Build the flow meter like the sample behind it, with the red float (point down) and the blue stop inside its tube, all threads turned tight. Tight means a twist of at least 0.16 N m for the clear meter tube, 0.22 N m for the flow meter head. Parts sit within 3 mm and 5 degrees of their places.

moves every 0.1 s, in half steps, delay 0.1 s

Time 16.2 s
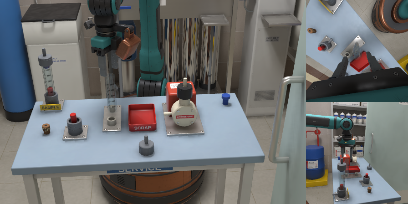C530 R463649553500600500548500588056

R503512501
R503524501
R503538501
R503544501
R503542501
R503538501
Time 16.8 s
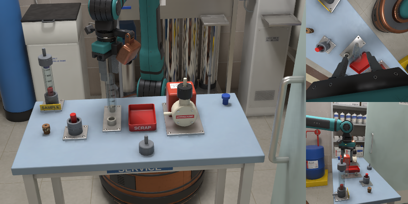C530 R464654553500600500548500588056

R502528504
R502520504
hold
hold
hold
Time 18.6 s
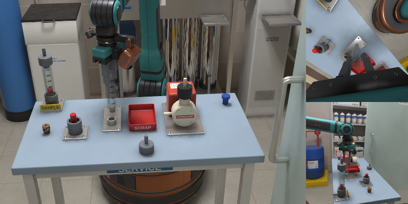C530 R464655553499600500547500588031

R462402456500430500500
R443412433500402500500
R430428419500388500500
R421448409500380500500
R418464405500378502500
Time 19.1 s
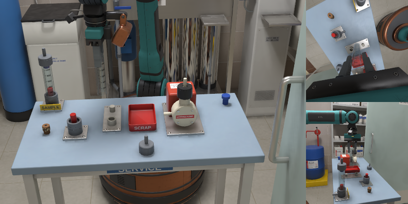C530 R455636543500600500499500600031

R419484405500388502500
R424500413499404502500
R442520433499430502500
R461536456499452502500
R481540479500474500500
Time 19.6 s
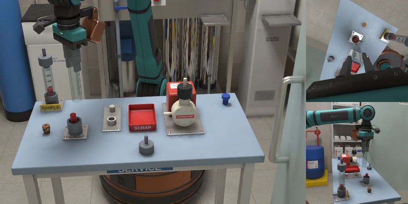C530 R438634523500600500428500569031

R493536493
R500524500
hold
hold
hold
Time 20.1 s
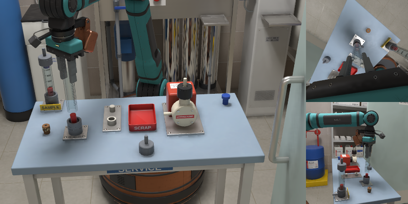C530 R437640521500600500423500563031

hold
R501502502
R501506502
R501510502
R501510504
R501512504
R501512504
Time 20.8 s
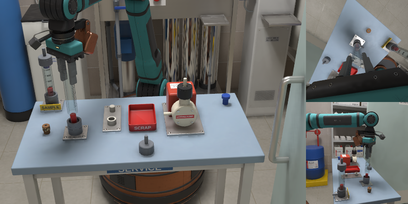C530 R437641521500600500423500563031

R503512503
R503512503
R503512503
R501512502
R501512502
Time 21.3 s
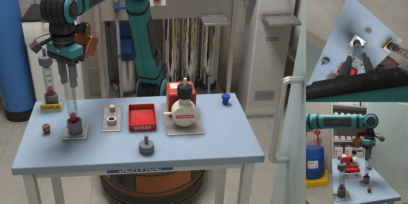C530 R437644521500600500423500563031

R503512503
R503512503
R503512503
R503512503
R501512504
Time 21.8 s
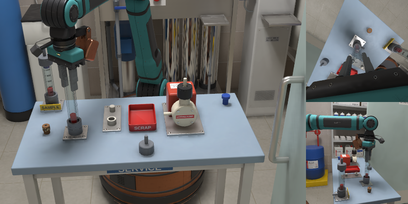C530 R437646521500600500423500563031

R501512504
R501512504
R503512503
R503512503
R501508502
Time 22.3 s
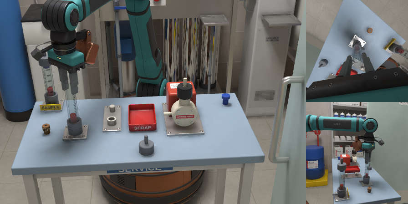C530 R437650521500600500423500563031

R503500503
R501500502
hold
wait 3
R501500502498522501500
R501500502501550502500
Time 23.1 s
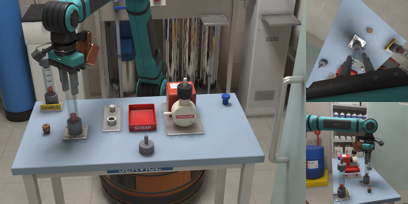C530 R437650522500600500424500565031

R501500502500588500500
R501500501500614500500
R502500501500632500500
R502500501500638500500
R501500502500640500500
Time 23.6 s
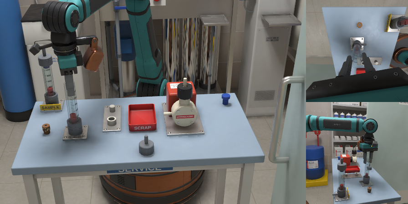C530 R437650521500600500491500600031

R502500502500640500500
R502500502500640500500
R501500502500640500500
R501500502500640500500
R501500502498640501500
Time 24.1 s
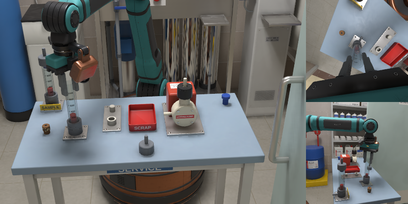C530 R437650521500600500580500560031

R500500503499640502500
R501500503499640502500
R501500502498640500500
R502500502498642500500
R500500502498642500500
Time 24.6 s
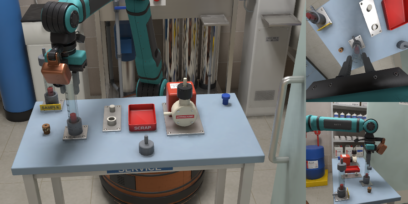C530 R437650521500600500594500465031

R501500502498640501500
R501500502498640501500
R501500501499640501500
R501500503499640502500
R501500503499640502500
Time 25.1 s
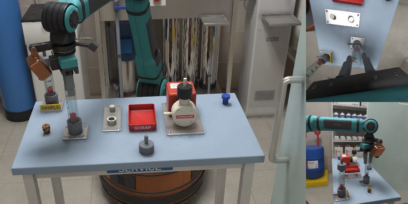C530 R436650521500600500529500404031

R502500502500640502500
R502500502498642502500
R502500502498642502500
R503500501499640503500
R501500502498640501500
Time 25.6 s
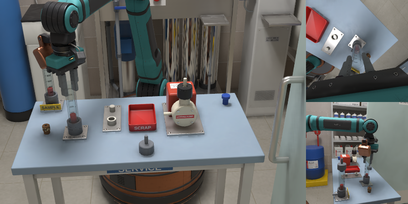C530 R437650522500600500427500432031

R501500501499640501500
R502500501499624502500
R502500501499600502500
R502500502500564502500
R502500502500534502500
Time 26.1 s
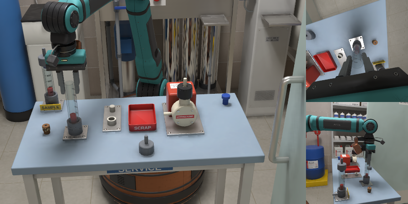C530 R437650522500600500400500503031

hold
hold
hold
R500500502500496502510
R500500500500476502500
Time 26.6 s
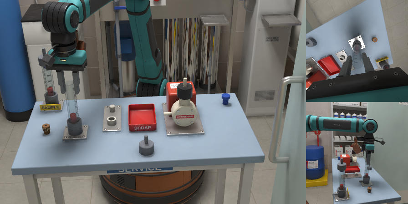C530 R437650522500600500401500513031

R502500500500450502500
R502500502500414500500
R502500502500386500500
R502500504500368500500
R501500502500360500500
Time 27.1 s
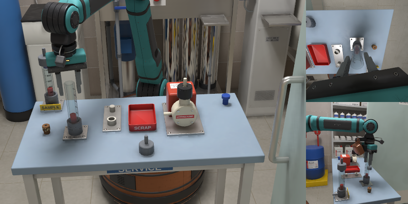C530 R437651521500600500411500454041

R501498503500358500500
R500498503500358500500
R503498503500358500500
R502500504501358502500
R503500503501358502500
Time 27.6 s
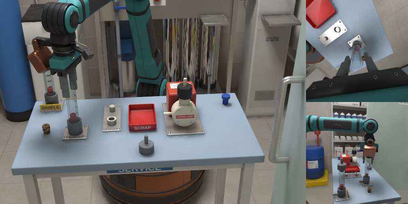C530 R437650521500600500483500402041

R502500502500358500500
R502500502500358500500
R501500503500356500500
R501500503500356500500
R502498504500358500500
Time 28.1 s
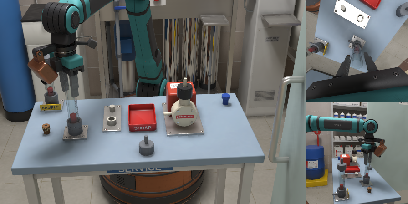C530 R437651521499600500582501443041

R501498504500358500500
R502498504500358500500
R500500502500358500500
R502500502500358500500
R502500502500360500500
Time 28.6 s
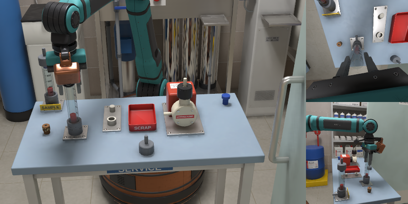C530 R437650521499600500595501530041

R501500503500366500500
R500500503501378498500
R501500501501408499500
R502498503500440500481
hold
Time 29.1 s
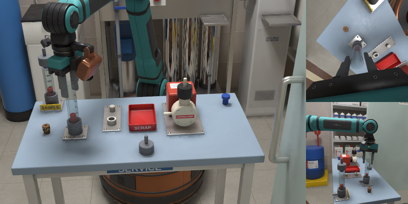C530 R437651521500600500539500592041

R501498504500502500500
R501498502500550500500
R501498502500596500500
R501498502500628500500
R501498502500640500500
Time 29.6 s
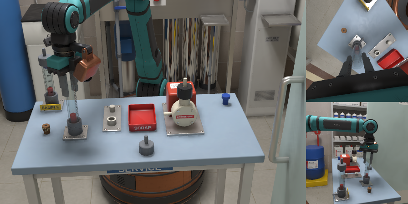C530 R437651521500600500560500580031

R501498501499644501500
R502498501499644502500
R501498503499644502500
R502498502498644500500
R502498502498644500500
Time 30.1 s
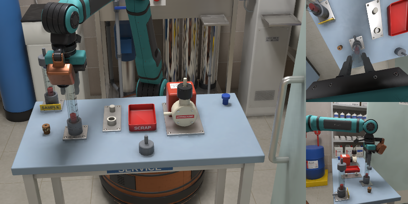C530 R437651521500600500598500479031

R502498502498644500500
R501498502498642501500
R501498502498642501500
R501498501499642501500
R502498501499644502500
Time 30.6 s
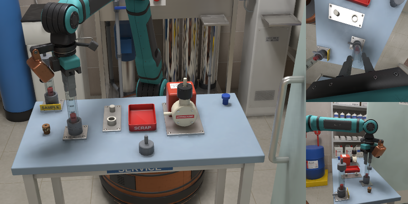C530 R437651521500600500542500409031

R501498503499644502500
R502498502498644502500
R502498502498644502500
R502498501499642502500
R501498502499642503500
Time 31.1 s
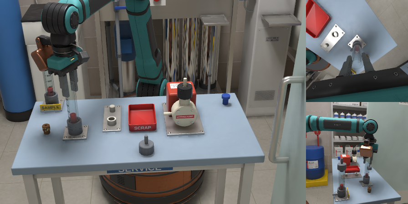C530 R437651521500600500444500417031

R501498502498642501500
R502498501499638502500
R502498501499614502500
R502498501499586502500
R502498502500550502500
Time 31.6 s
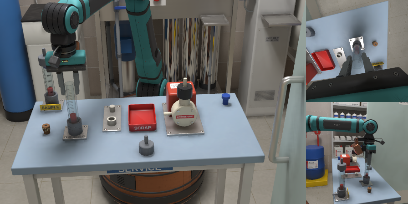C530 R437651521500600500400500502031

hold
hold
hold
hold
R500496502500476502510
R500496502500448502500
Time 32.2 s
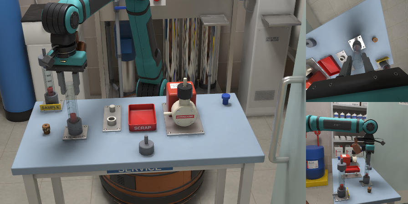C530 R437651521500600500401500513031

R500496502500410502500
R502500502500384502500
R502500502500366500500
R503500503500360500500
R501500503500358500500
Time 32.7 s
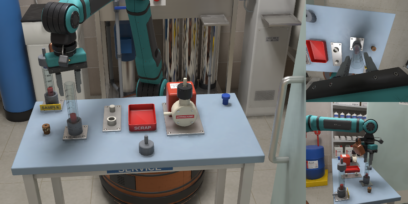C530 R437651521500600500416500445041

R502500504502358501500
R501500504501358502500
R502498504501358502500
R501498504500358500500
R502498502500358500500
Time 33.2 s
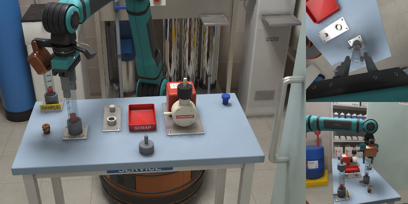C530 R437651521499600500493500400041

R502500502500358500500
R501500503500358500500
R501500503500358500500
R502500504500358500500
R502500503500358500500
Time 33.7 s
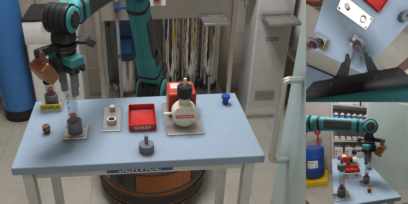C530 R437651521499600500582501442041

R502498504500358500500
R500498502500358500500
R502498502502358500500
R502500502502358500500
R501500503502364501500
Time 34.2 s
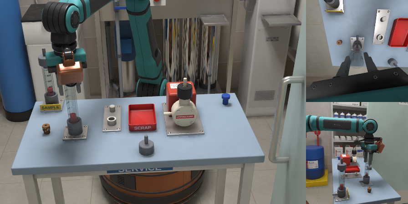C530 R437650521499600500587501549041

R500500503500378500500
R501500501500410500500
R502500503500442500482
hold
R501498504500502500500
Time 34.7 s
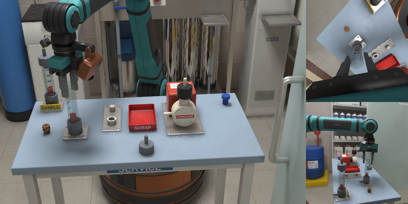C530 R437651521499600500534500594032

R501498502500550500500
R501498502500596500500
R501500502500628500500
R501500502499640498500
R501498501497642500500
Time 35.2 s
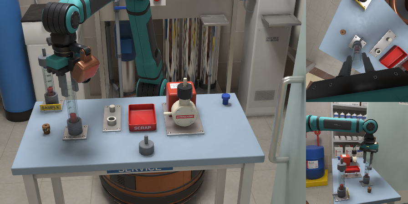C530 R437651521499600500575500566031

R502498501497642500500
R501498503497642501500
R502498502498644502500
R502498502498644500500
R502498502498644500500
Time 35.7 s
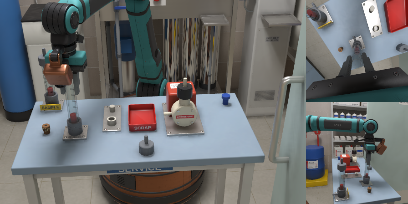C530 R437651521500600501598500480031

R501498502496642502500
R501498502497642502500
R501498501497644503500
R502498501499644502500
R501498503499644502500
